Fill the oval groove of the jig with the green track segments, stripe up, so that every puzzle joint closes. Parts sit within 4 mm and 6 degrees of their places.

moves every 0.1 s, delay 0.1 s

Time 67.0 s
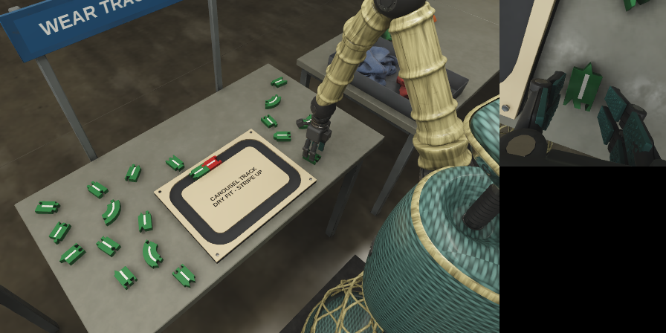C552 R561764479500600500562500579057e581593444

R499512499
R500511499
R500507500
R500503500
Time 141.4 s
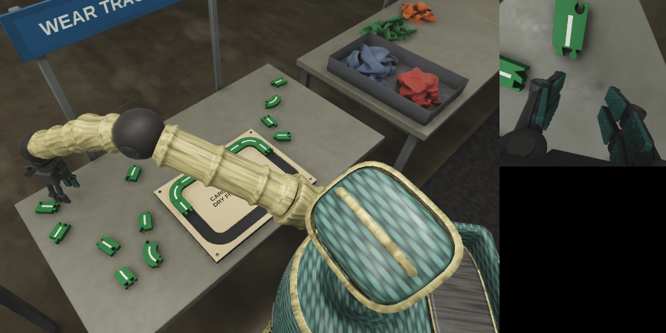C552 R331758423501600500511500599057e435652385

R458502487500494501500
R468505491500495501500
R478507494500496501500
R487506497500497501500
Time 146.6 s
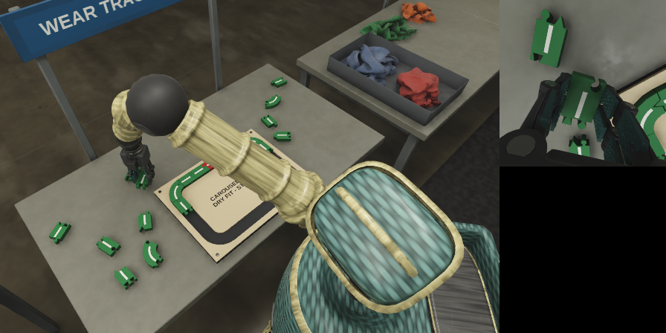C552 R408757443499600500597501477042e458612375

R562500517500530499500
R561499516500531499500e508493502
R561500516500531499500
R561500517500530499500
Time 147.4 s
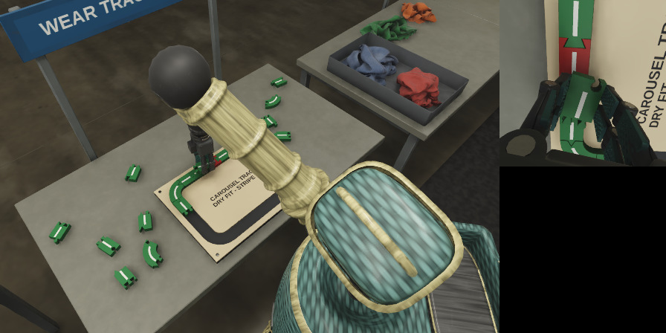C552 R460758458499600500544500410042e467605384

R561500517500530499500e505501520
R561500517501530499500e506502524
R561500517501531499500e507503527
R560499517500531499500e507505528
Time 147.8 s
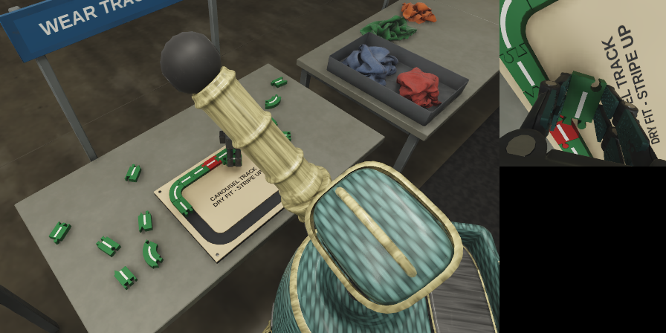C552 R487758465499600500498500400042e471604394

R557500516500530499500e506508528
R552501515500530499500e503510527
R542502512500529499500e500512524
R532503510500526499500e497513520
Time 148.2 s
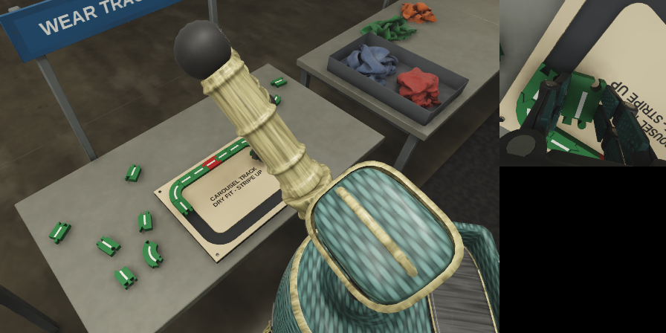C552 R512758473499600500452499412042e475606407

R521505507501519499500e496512515
R514505504501513499500e497509511
R507504502500507500500e499505507
R502502500500502500500
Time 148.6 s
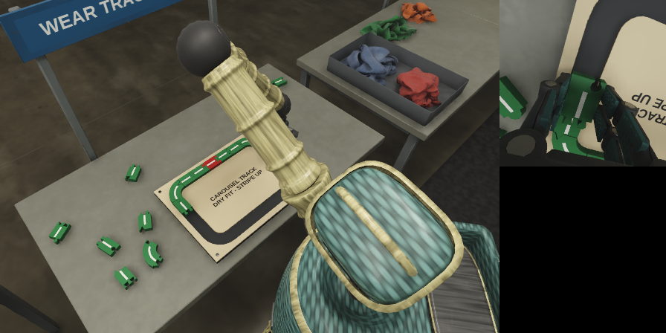C552 R523760476500600500428500431042e474611414

hold
hold
R499500500
hold
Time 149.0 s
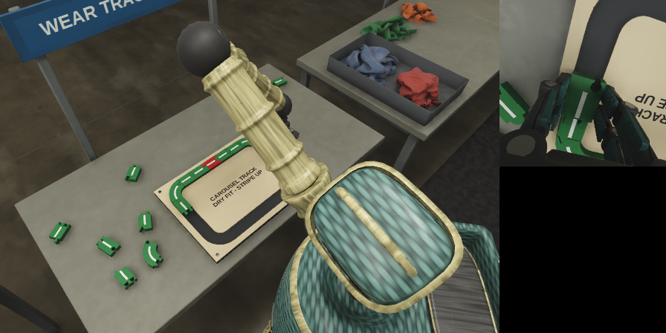C552 R523761476500600500426500432042e474611415

hold
R500499499
R500499498
R500499498
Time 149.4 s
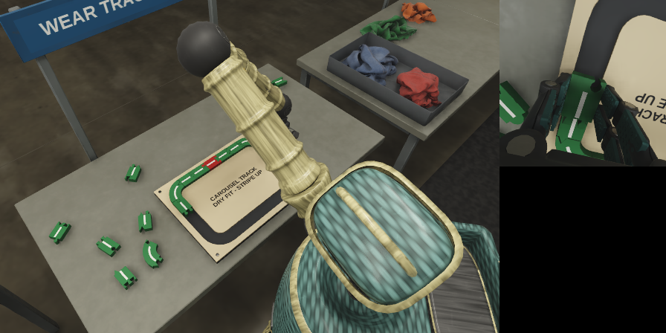C552 R523761476500600500426500432042e474611415

hold
hold
R500500499
R500501498
R500502498
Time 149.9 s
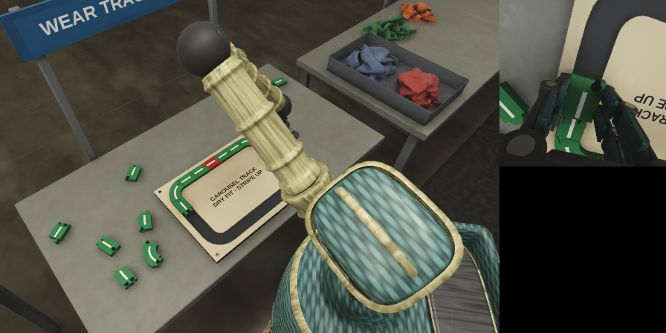C552 R523761476500600500427500432042e474611415

R500502499
R501505499
R501508499
R500508500
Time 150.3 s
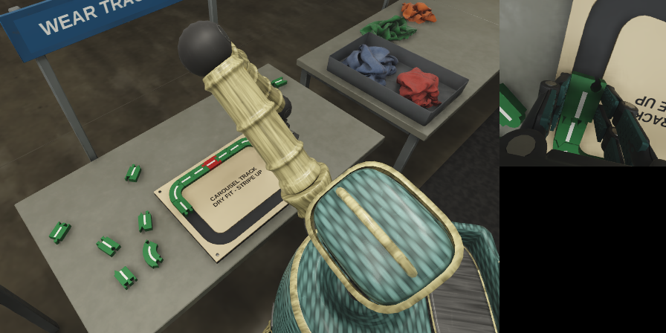C552 R523763475500600500427500432042e475611416

R499507500
R500505499
R500503499
hold
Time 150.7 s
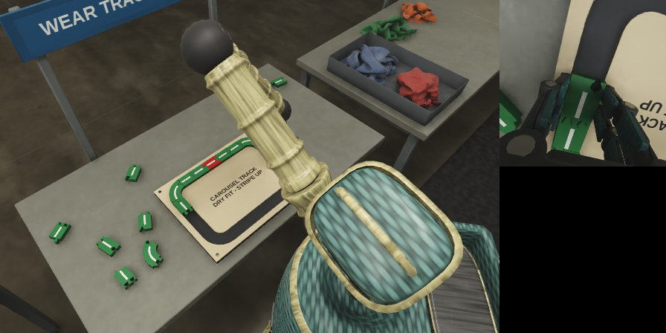C552 R523766475500600500426500432042e475613419

hold
hold
R500500499500500500514
hold
hold
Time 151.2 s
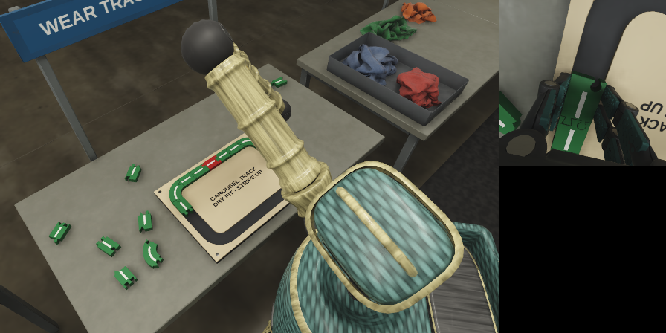C552 R523766475500600500427500432050e476613419

hold
R500497500
R500491500500499500500
R497486498500497500500
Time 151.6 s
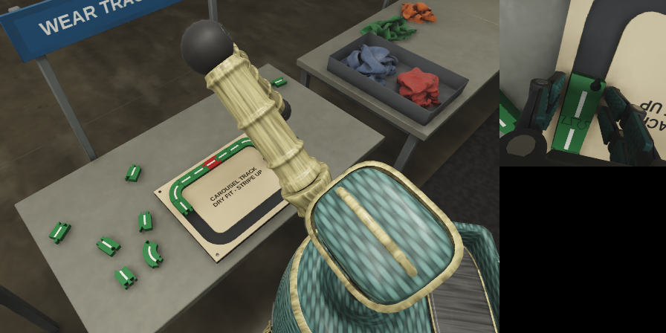C552 R523765475500600500427500432057e476613419

R492483495500494500500
R483484492500491500500
R474490488500487500500
R464496484500484500500
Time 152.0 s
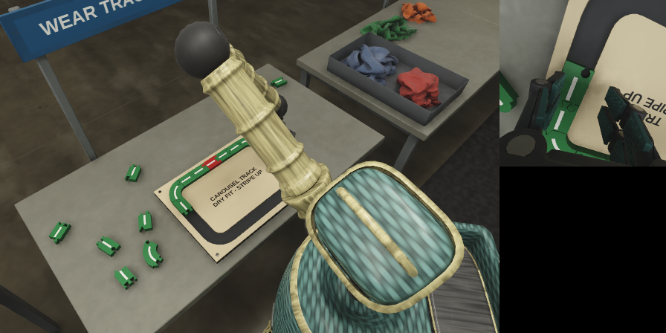C552 R518759473500600500435500424057e474609411

R455499481500483500500e486496466
R447499477500482500500e483499460
R442499475500482501500e483500457
R441499474500482501500e485501457
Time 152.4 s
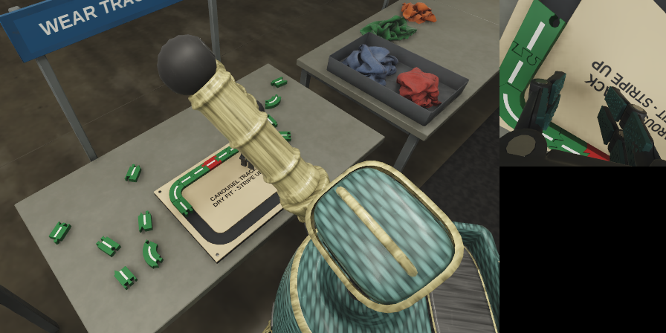C552 R497759464501600500457500410057e468607395

R441499474500482501500
R440499475500482501500
R440500475499483501500
R440500474499483500500
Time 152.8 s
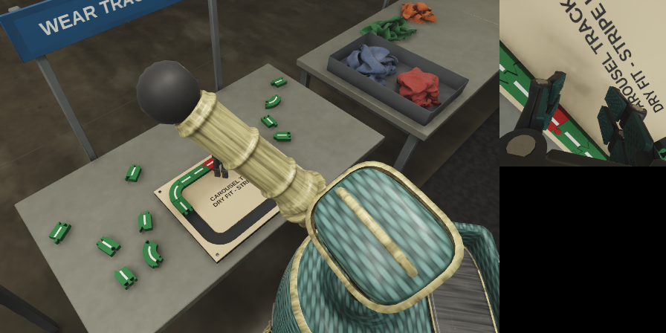C552 R471758452500600501484501401057e462609376

R440499475500482500500e489509463
R439499475500482501500e491509467
R440499475500482501500e492509471
R440500475499482501500e495506479
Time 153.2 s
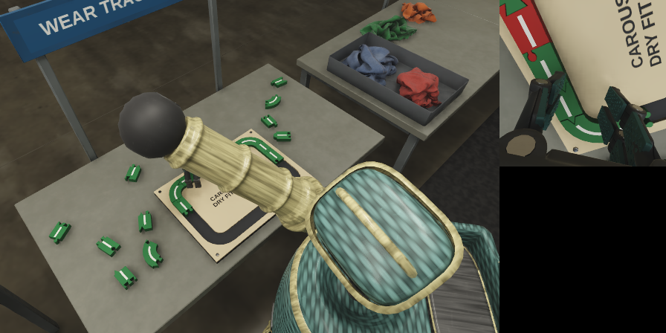C552 R444758440501600501511501401057e456613359

R439500475499482501500e501500492
R439499475500483501500e502498497
R440498475500482501500e501498502
R439499475499482501500
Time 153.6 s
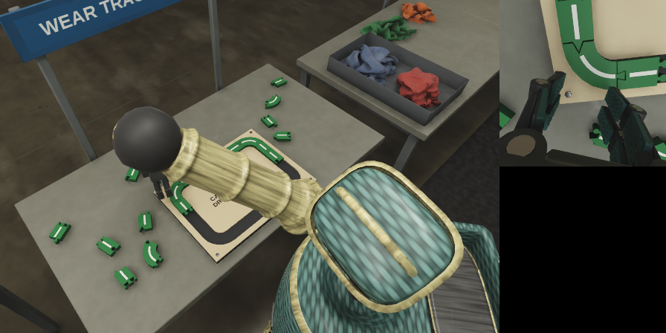C552 R415758427501600501541500409057e455615352

R439500475499482501500e496505505
R439500475500482501500e494507505
R440498476500483502500
R440499475499483501500
